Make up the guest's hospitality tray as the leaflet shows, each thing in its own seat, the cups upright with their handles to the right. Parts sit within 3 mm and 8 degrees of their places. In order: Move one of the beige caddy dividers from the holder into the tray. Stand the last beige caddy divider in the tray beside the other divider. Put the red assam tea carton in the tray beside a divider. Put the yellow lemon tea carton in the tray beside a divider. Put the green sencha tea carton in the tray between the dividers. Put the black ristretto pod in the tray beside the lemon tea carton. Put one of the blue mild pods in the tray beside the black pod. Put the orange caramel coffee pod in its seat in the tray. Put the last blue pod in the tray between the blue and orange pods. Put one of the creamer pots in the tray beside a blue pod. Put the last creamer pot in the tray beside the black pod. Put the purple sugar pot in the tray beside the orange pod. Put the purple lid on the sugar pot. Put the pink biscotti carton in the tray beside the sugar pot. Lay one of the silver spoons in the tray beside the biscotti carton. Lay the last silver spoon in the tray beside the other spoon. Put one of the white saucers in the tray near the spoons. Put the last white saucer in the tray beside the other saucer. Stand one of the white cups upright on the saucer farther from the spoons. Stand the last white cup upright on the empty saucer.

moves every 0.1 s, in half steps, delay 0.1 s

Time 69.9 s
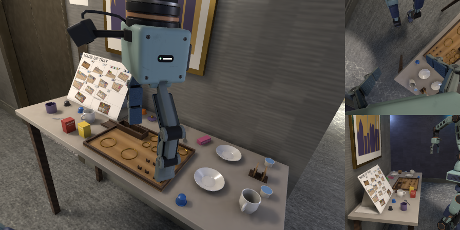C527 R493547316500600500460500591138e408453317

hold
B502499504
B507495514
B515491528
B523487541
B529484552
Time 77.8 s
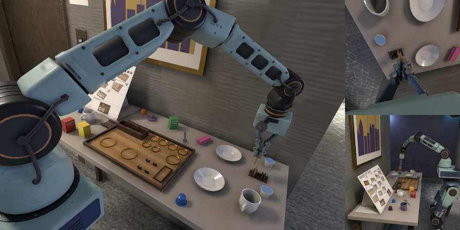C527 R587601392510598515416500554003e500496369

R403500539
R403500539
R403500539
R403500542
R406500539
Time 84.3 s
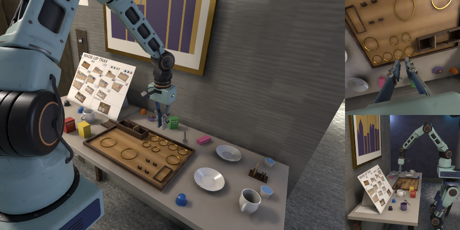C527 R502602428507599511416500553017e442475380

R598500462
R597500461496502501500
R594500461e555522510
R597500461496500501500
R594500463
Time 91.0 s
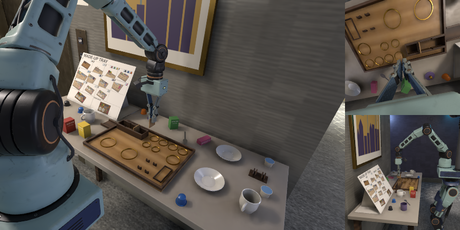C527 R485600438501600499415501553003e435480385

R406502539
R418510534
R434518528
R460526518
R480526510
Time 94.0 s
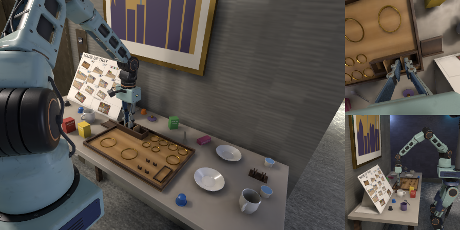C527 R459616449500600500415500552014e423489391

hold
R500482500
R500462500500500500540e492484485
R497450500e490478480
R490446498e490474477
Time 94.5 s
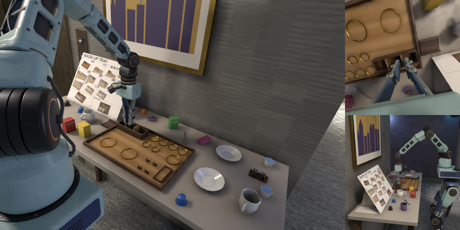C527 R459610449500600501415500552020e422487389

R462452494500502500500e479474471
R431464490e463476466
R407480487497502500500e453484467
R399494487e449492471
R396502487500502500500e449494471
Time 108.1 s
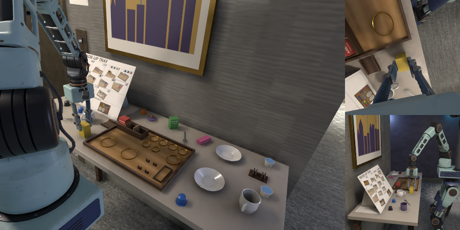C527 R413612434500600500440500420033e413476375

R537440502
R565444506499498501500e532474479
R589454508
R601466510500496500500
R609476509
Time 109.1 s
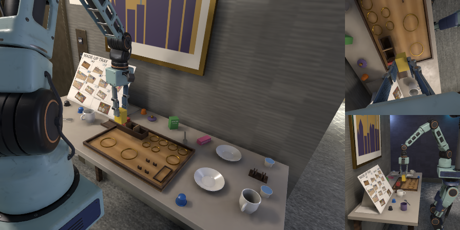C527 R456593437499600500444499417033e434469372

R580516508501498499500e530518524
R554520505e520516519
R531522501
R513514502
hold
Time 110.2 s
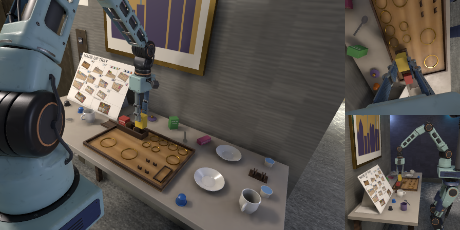C527 R475599438500600500446500416033e442473378

R500516500
R496514501
R494514503
R497516503
R499518501
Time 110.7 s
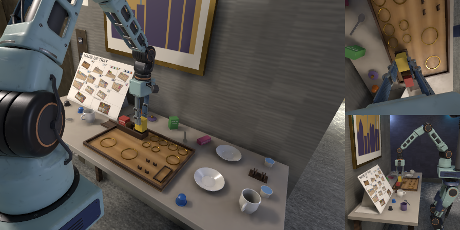C527 R475603438499600500446500416033e443475380

R500512500
hold
hold
R500514500
R500528500
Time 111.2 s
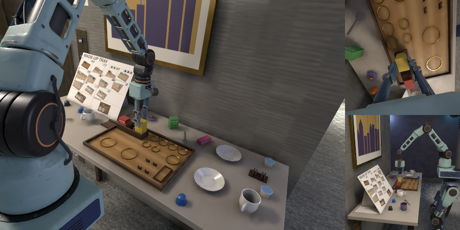C527 R475606438499600500446500416033e444476381

R500530500
R501524499
R501514499
R500504500500500500510
R501500501500500500509
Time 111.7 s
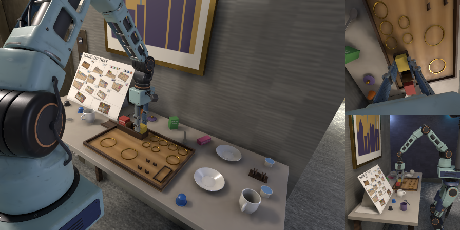C527 R475612438499600500446500416033e445479384

hold
R500500500
hold
hold
R500482500
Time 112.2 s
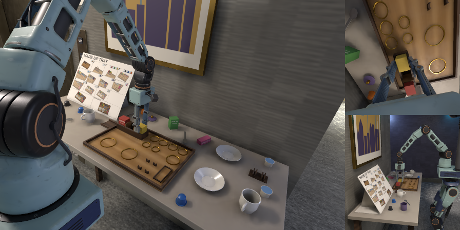C527 R475612438499600500446499416042e445479384

R500464500
R501454501499498499500
R507454505499494499512
R521470514496486496500
R536488527495478491500e498516518
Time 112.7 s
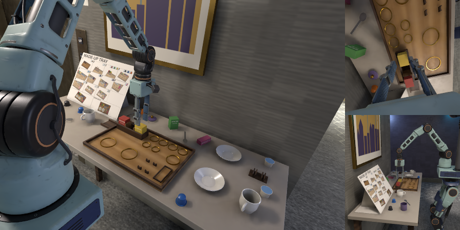C527 R476602439500600500449500414049e444475380

R544500533495470488500e501526528
R548500538495466488500e506528527
R552500536496466487500
R552500536498466486500
R549500536499468487500
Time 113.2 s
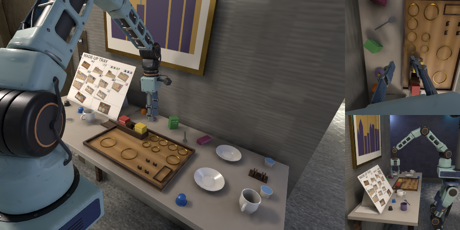C527 R489601448511599496476499403054e445482386

R548500538499468487500
R551500538501466486500
R549500536501466486500
R551498538503466486500
R549500536503468486500
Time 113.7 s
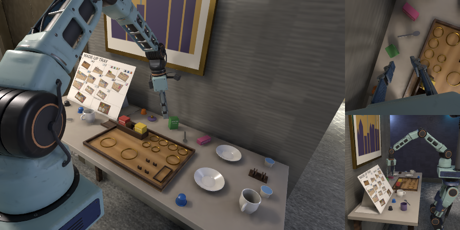C527 R503601458524597501508499400054e449488391

R541502533503472489500
R534506529505476490500
R525510518503482492500
R512512510503486494500
R505508506
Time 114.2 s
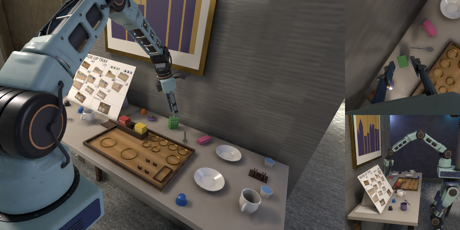C527 R512603466532594510530500405054e453491393

hold
hold
R499500499
R499502499
R499514499
R499528499499500499500e492516512
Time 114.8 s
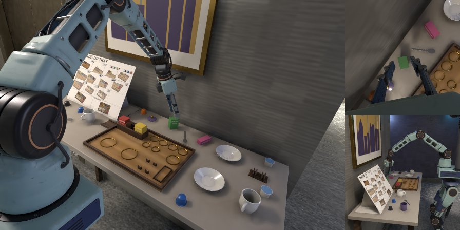C527 R513604466532594511532500405054e454491393

R499536499e492520515
R497536500e498520513
R500530500e501516510
R500522500e501512507
Re500504503
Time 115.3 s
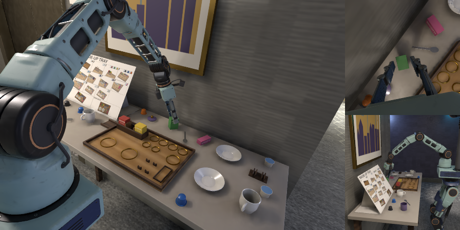C527 R512612465533594510532499405054e453496396

hold
R500500500
R500500500500500500476
hold
R500500500
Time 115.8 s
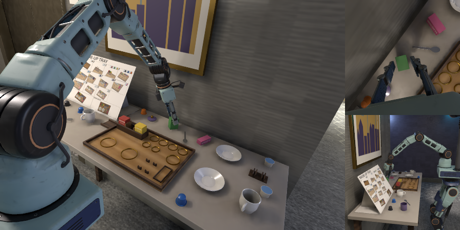C527 R512613466533594511532500405054e453496396

hold
hold
hold
R500500500500500500496
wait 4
R500484500
R499466499500502500500
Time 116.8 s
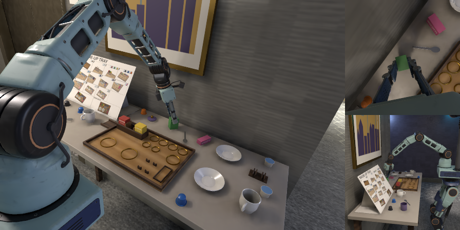C527 R512613466533594511532500405033e453496396

R492452497500510500500
R482448492500518500500
R462450485500526500500
R446456476500532500500
R435462473499536499500
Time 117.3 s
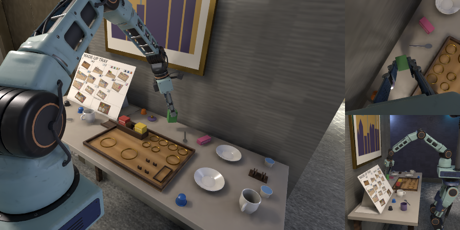C527 R506600463534594506517500401033e445488392

R429472470497536500500
R426480470497536500500e442492490
R429484470497536500500e445494490
R426488470500536500500e450494489
R426492470500534500500e454494488
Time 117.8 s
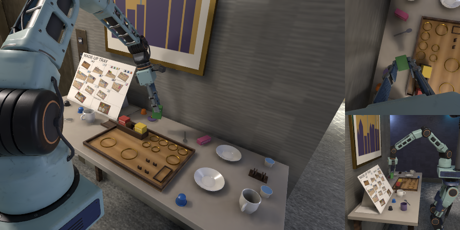C527 R489594456534594495486500401033e432485389

R426496470499534501500e458498490
R429498473499534501500
R438504473497530500500
R447508478497524500500
R461512484500520500500
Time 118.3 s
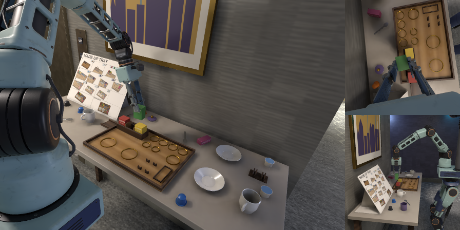C527 R469593448531594484456500410033e421485386

R476512489500514500500
R490508495
hold
hold
hold
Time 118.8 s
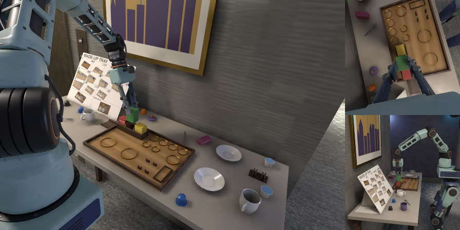C527 R463595446529594481447499415033e418486386

R503504500503502506500
R504510499505502512500
R504516499507500510500
R503520500505500506500
R499518499
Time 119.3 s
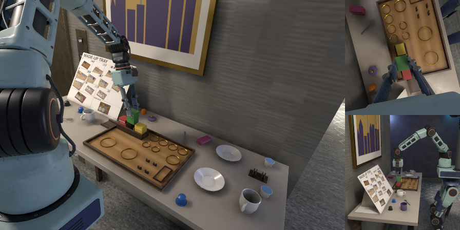C527 R464598445523596484446499416033e421484386

R500512500
R503506497
R503504497499500499500
R500506500496500496500
R496512504495500491500
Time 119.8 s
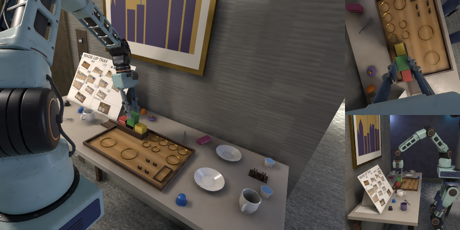C527 R464600445524596484446499416033e422485387

R494520505495500491500
R494524503
R499516501499500499500
hold
hold
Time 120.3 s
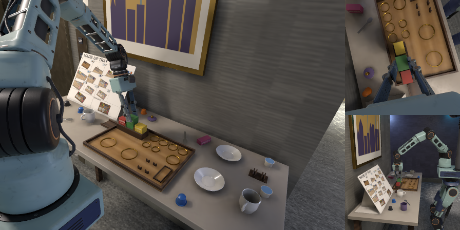C527 R463605446528594480446499416033e419490390

hold
R500516500499500499500
R499530501
R500534503497500500500
R500524500
R501514499
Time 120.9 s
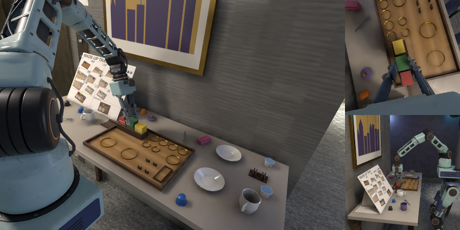C527 R463610446529593479446498416033e419494393

R500504500501500499510
R500504500500500500509
hold
hold
hold
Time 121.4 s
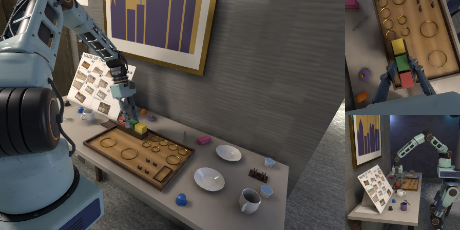C527 R463612446529593479446498416042e419495393

hold
hold
R500482500e492494494
R500464500
R497450500
R494450503501502501500
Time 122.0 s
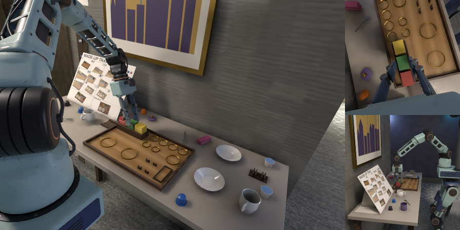C527 R463608446529594479446498416042e418493392

R469464517505508506500
R440480533507512510509
R420494543509514513500
R411500548511516515500
R409500548512516516500e486516505
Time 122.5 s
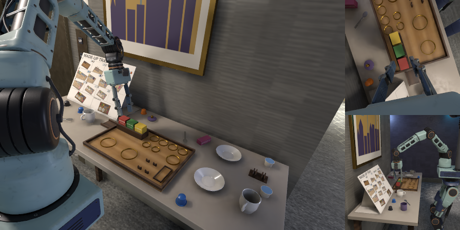C527 R452600452521596482440498420051e418490390

R407502549513516515500
R410502547515516513500
R407500549513518515500
R410500550515518513500
R407502549515516513500
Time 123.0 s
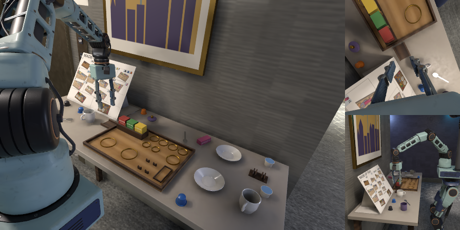C527 R427600466506600492428499431051e414494391

R407500549515516513500
R410500550516516512500e474518502
R410500550518516511500e469518499
R409500548518516511500e472520499
R411500548518516511500e473524500
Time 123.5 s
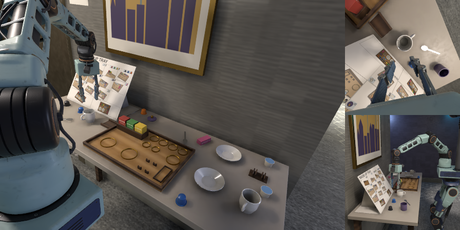C527 R401600480495600507418499443051e408500392

R408500551518518511500e470528500
R410500550518518511500e469532501
R410502550519516509500
R413506550519516509500
R417514546518516508500
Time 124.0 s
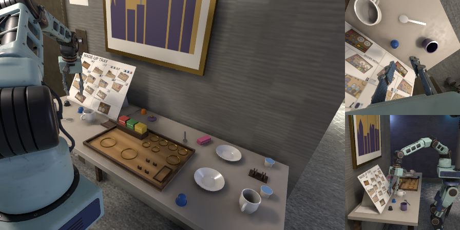C527 R377600494488596524410500457051e400509393

R439534534517514506500
R461550522515512505500
R482548513513508505500
R494538505508506503500
R500518503
